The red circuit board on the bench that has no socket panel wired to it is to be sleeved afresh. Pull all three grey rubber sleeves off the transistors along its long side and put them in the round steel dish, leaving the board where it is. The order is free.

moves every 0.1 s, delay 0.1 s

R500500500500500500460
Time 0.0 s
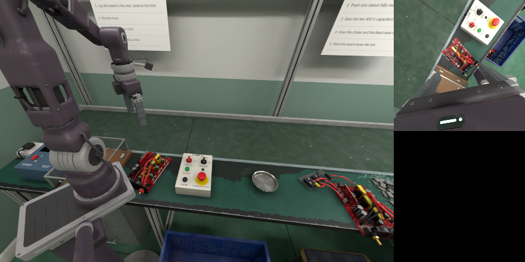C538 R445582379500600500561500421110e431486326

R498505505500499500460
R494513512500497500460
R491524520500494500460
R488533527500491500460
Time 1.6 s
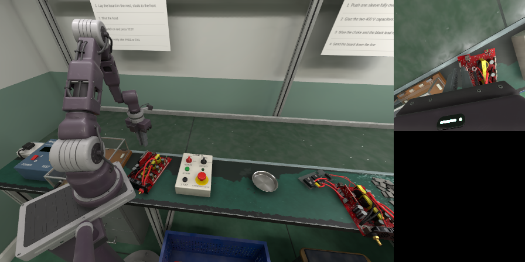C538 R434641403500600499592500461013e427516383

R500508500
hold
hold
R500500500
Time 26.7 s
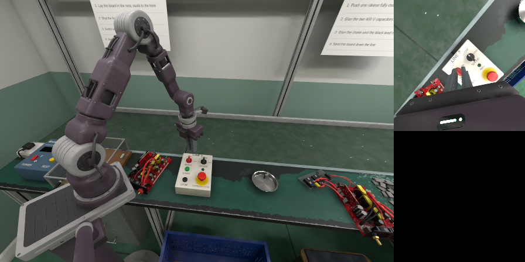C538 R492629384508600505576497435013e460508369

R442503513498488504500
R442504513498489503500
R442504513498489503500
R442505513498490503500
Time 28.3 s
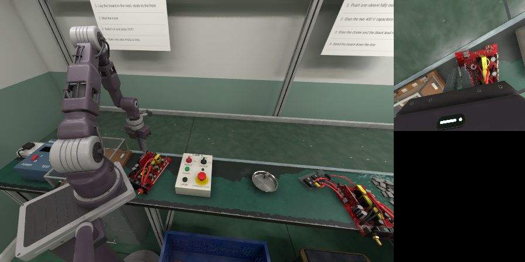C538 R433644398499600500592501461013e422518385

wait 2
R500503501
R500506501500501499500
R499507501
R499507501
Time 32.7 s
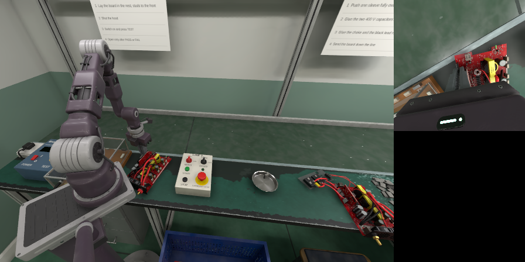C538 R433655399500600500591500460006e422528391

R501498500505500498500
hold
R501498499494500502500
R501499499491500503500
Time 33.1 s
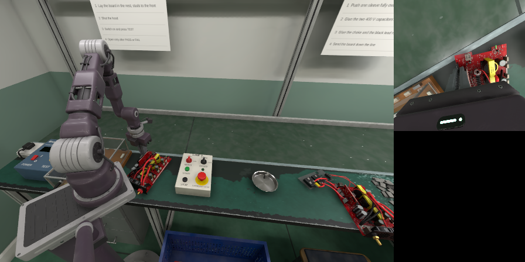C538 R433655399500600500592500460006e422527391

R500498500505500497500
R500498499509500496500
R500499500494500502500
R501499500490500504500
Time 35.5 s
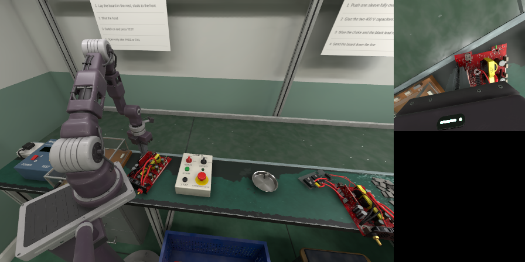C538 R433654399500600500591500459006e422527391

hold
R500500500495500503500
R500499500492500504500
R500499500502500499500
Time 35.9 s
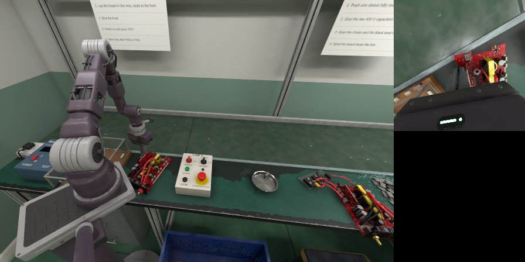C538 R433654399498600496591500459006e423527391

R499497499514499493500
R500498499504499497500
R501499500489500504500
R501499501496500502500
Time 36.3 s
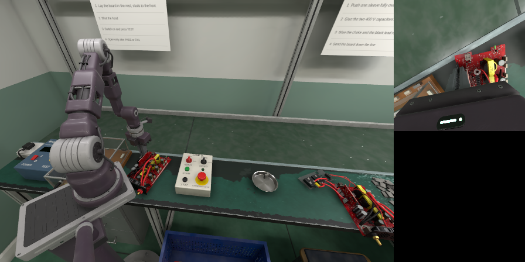C538 R433654399499600497592500460006e423527391

R500497500511500495500
R500498499504500498500
R501499499489500504500
R501499500496500501500
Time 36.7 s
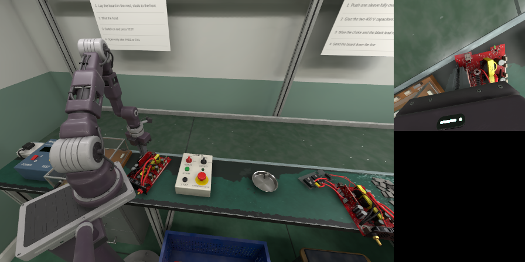C538 R433654399499600497592500460006e423527391

R500498500510500495500
R500498500503500498500
R501499500489500504500
R501499500497500501500
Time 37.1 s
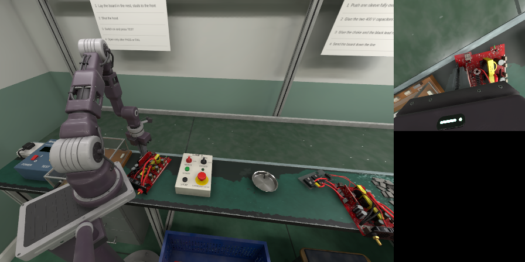C538 R433654399499600497591500460006e423527391

R500498499511500495500
R500498499504500498500
R501499500488500504500
R501499501496500502500
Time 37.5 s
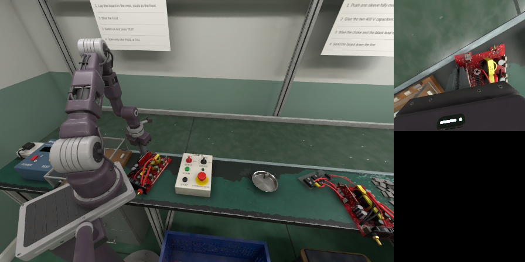C538 R433654399499600497591500459006e423527391

R500497500511499495500
R499497498504499498500
R500499499488500504500
R501499501496500502500
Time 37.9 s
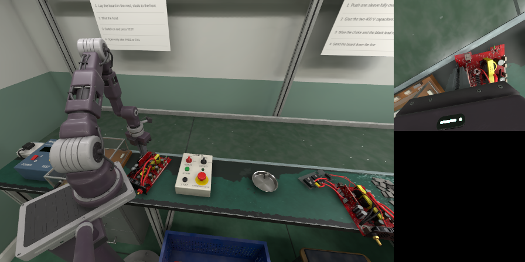C538 R433654399499600497591500460006e423527391

R501497500512500495500
R500498499504500498500
R501499499488499504500
R501499500496500501500
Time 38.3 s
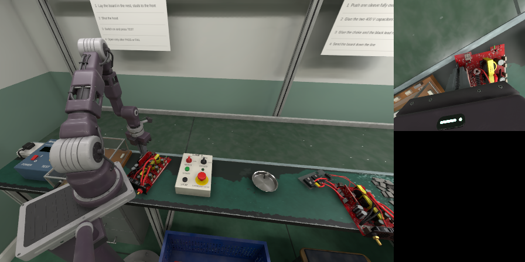C538 R433654399499600496591500460006e423527391

R500497499512500495500
R499498499504500498500
R501499499488499505500
R501499500496500501500
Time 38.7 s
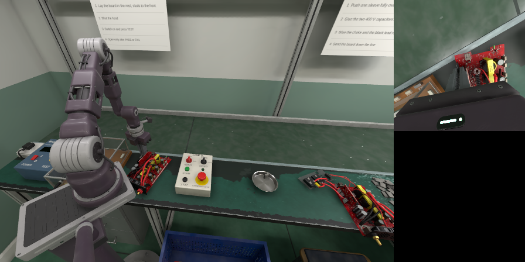C538 R433654399498600496591500460006e423527391

R500497499512500494500
R499498499504500498500
R501499499488500505500
R501499500496500502500
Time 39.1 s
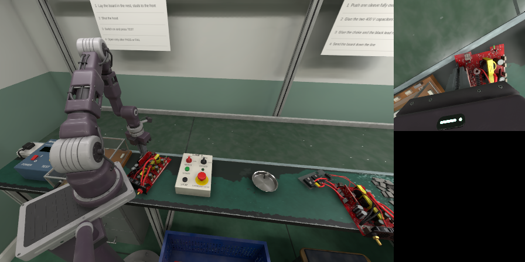C538 R433653399499600497591500459006e423526391

R500497499512500495500
R500497499504499498500
R501499500487499504500
R501499500496500501500
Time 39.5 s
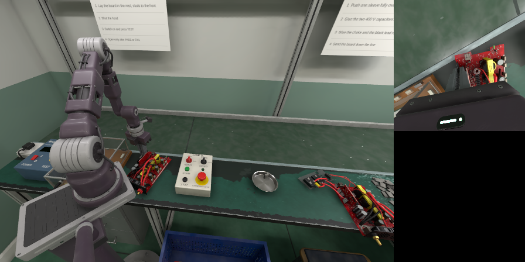C538 R433653399499600496592500460006e423526390

R500497499513500495500
R500497498504500498500
R501499499487500505500
R501499500495500501500
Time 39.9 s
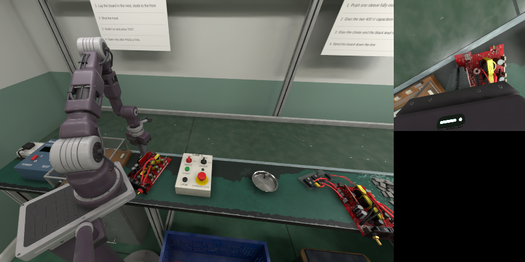C538 R433653399499600497592500460006e423526390

R500497499513500495500
R499498499504500498500
R501499499486500505500
R502499500489500504500
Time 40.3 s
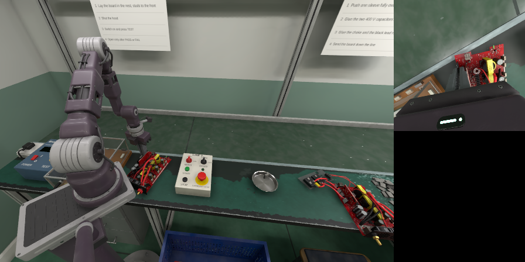C538 R433653399498600496591500460006e423526390

R501497499504500499500
R500498498508500497500
hold
hold
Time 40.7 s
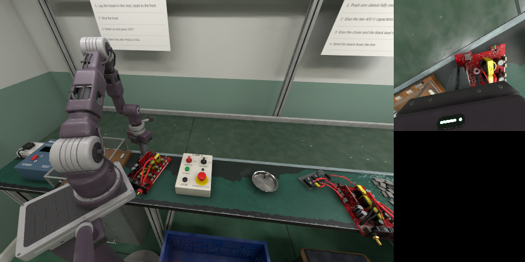C538 R433653399500600500591501459006e423525390

hold
R500499500493499502500
R500499500490499504500
R500499500503500498500
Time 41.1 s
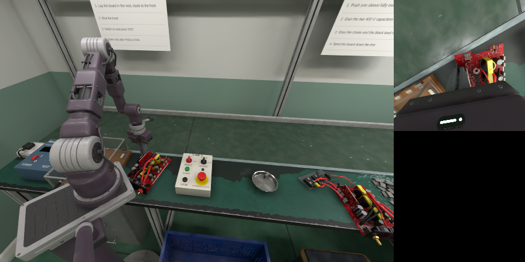C538 R433653399497600493592500460006e425526391

R499498499517500493500
R499498499505500497500
R501498500487500505500
R501499501495500502500
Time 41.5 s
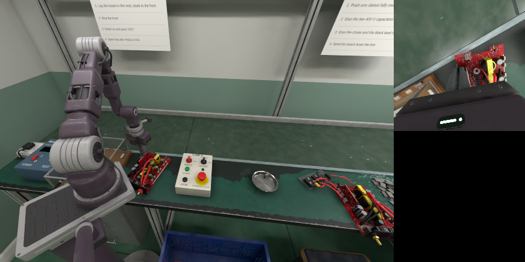C538 R433653398499600496591500460006e423526390

R500497500513500495500
R500498500505500498500
R502499501486500505500e513504504
R501499501495500501500
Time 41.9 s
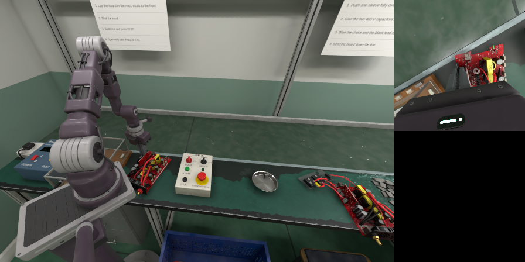C538 R433653399499600496591500459006e423526390

R499497499514499494500
R499498499505499498500
R501499500486500506500
R501499501495500502500
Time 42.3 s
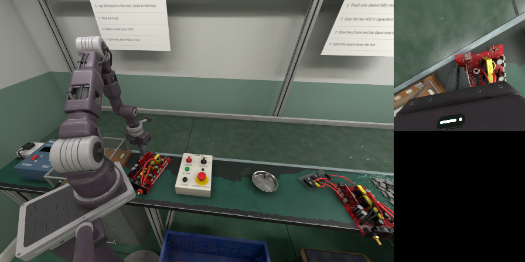C538 R433652399498600496591500460006e423526390

R500497499514500494500
R500497499505500497500
R501498500486499505500
R501499501495500502500
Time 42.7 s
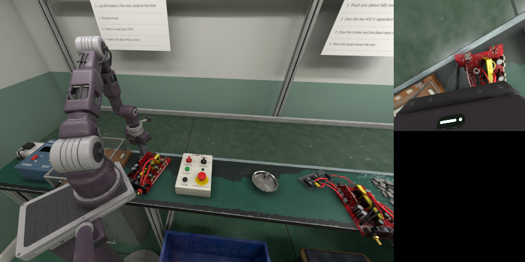C538 R433652399500600500591500459006e420525389

R500497499514500494500
R500498499505500498500
R501499500485499506500
R501499501495500502500
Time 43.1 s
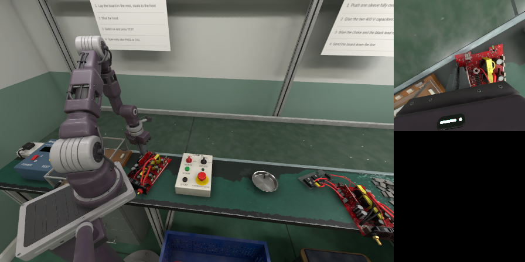C538 R433652399498600495592500460006e423525390

R500497500515500494500
R500498499506500497500
R501499500485499505500
R501499501494500502500
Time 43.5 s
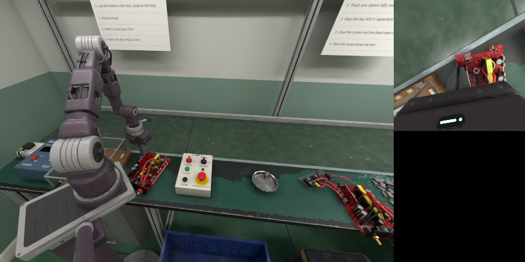C538 R433652399499600496592499460006e422525390

R500497500515500494500
R500497499506500498500
R501498500485499505500
R502499501494500502500
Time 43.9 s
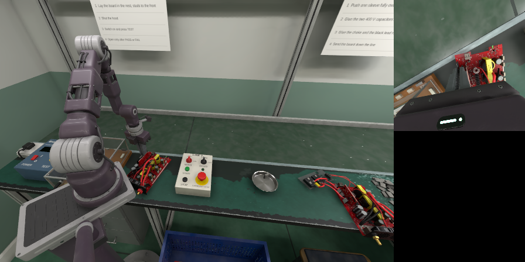C538 R433651399498600495592500460006e423525390

R500498499515500494500
R500498499506500498500
R501498500485499505500
R502498501495500502500
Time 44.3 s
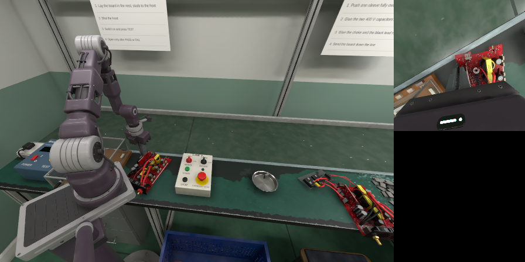C538 R433651398500600500592500460006e420524389

R500497500515500494500
R500497499506500498500
R501499500485499505500
R501499501495500502500
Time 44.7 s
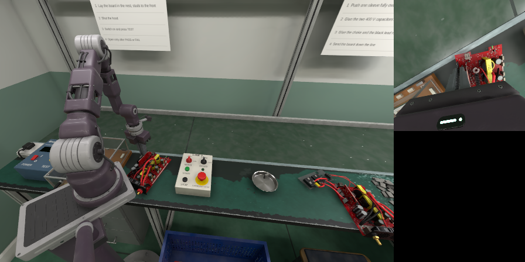C538 R433651399498600496592500460006e423525389

R500497500516500493500
R500496499513500494500
R501497499496500500500
R502499500490500504500
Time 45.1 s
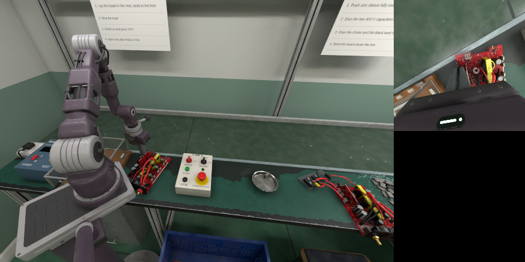C538 R433651399502600504591500460006e420523388

hold
hold
hold
R500500500493500503500
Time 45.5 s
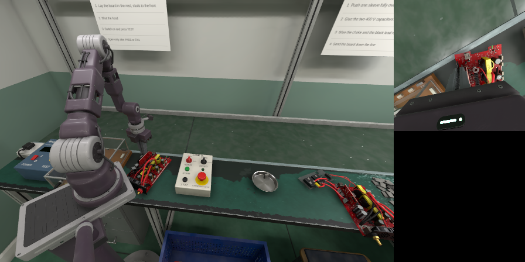C538 R433651399500600500591500459006e422524389

R500500501489499505500
R499499500503500499500
R498498499519500492500
R500498499506500497500
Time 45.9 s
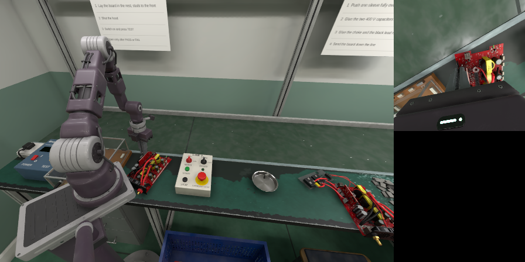C538 R433651399501600504591501460006e421523388

R502499501485500505500e511506505
R502498501495500502500
R500497499515500494500
R500497498506500498500
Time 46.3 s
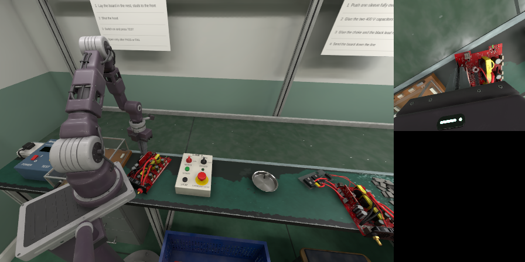C538 R433651399501600505591501459006e421523388

R501499500485499505500
R501498502494500502500
R500497500516500493500
R500495498513500494500
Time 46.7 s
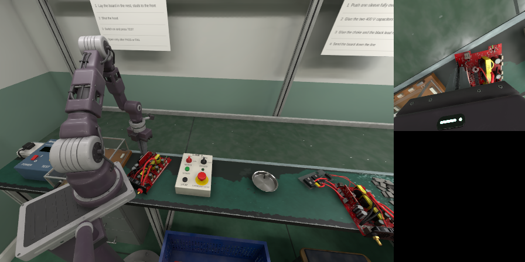C538 R433650399502600505591501459006e421523388

R502495498496500501500
R502497500489500504500
hold
hold
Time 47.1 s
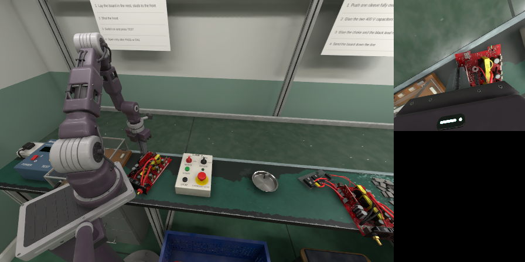C538 R433649399500600500591500460006e421522388

hold
R500489500
R502477499
R513468496500501500500
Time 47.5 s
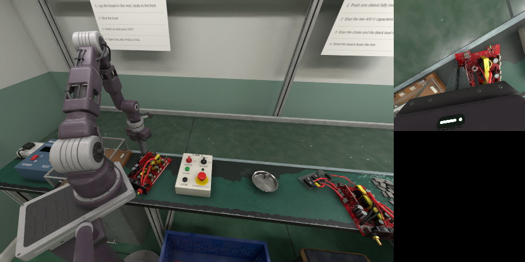C538 R434646399500600500591500460006e421521387

R525466493501502499500
R539469489501505499500
R548476486501507498500
R554484484501508498500
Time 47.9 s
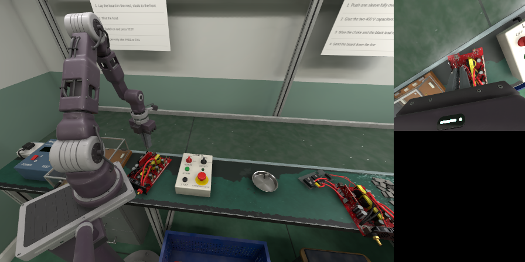C538 R447633395501600502589500454006e430509377

R556488484501509497500
R557491483502510497500
R558492483502510497500
R558494484502511497500
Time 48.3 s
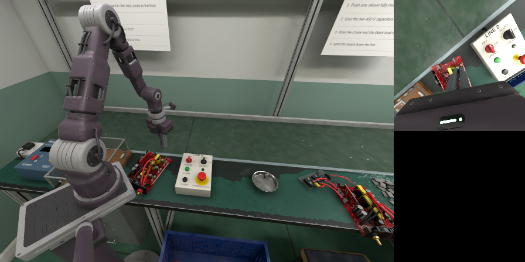C538 R469629388504600504582499443006e445505371

R557495484502511496500
R558497483502512496500
R558497484502512496500
R558498483502512496500
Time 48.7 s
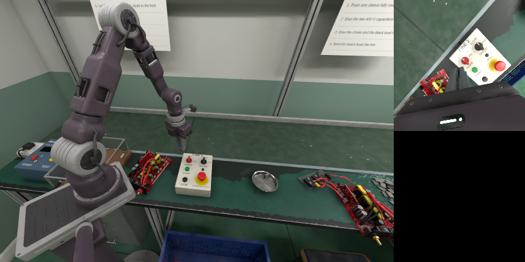C538 R491627381508600506572498431006e459506366

R558499483502512496500
R558500483502512496500
R558499484502512496500
R559500483503512496500
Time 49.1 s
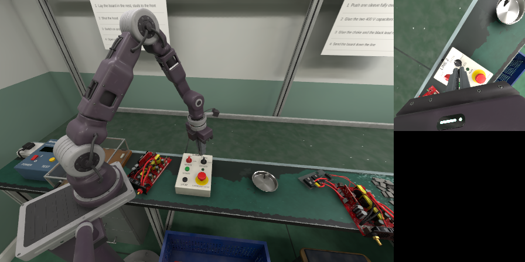C538 R511627375513599506562497422006e468508363

R558501483503512496500
R559502483502512497500
R558502484502512497500
R558502483502511496500
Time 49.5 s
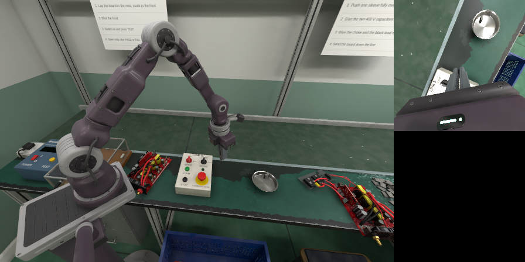C538 R536627368517598507546498411006e483516357

R558503483503510496500
R558505483502510496500
R558506484502510497500
R557508484502509497500
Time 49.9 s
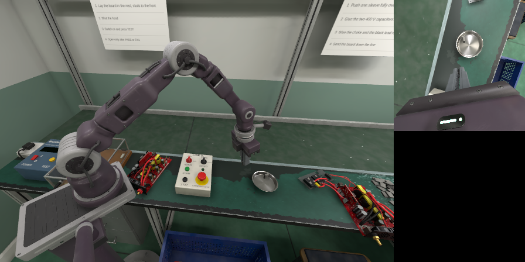C538 R559629361522597507534499406006e495526352

R557511484502508497500
R552515486501505497500
R544517488501503497500
R531519491
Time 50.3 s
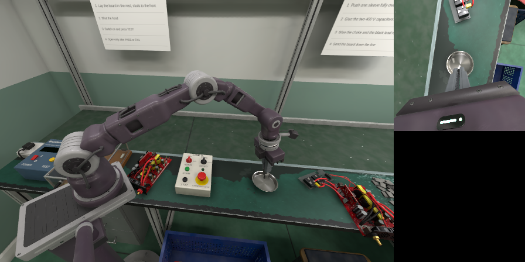C538 R579634355524597506526500404006e506544346

R520519494
R511516498
R505511500
R501506501
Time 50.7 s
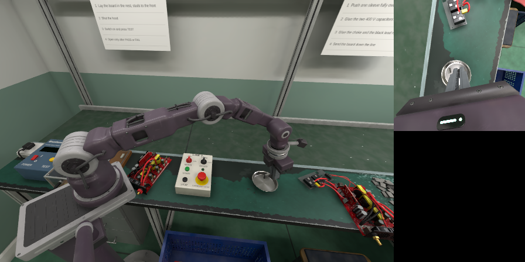C538 R584640353525597507526500403006e509552344

hold
R500501500
hold
hold
R500506500
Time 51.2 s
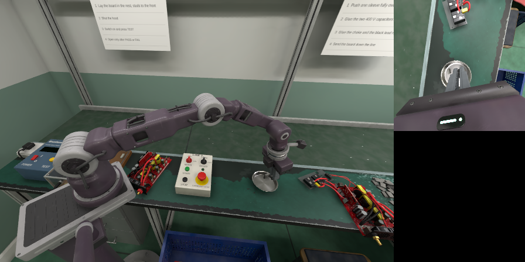C538 R584641354525596507526500403006e510553344

R501513500
R502519500500501501500
R503521500
R502520500
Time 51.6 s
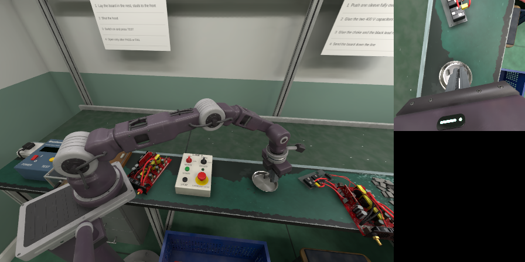C538 R585646353524597507525500403006e510557344

R502516500
R501511500
R501506500
R500504500
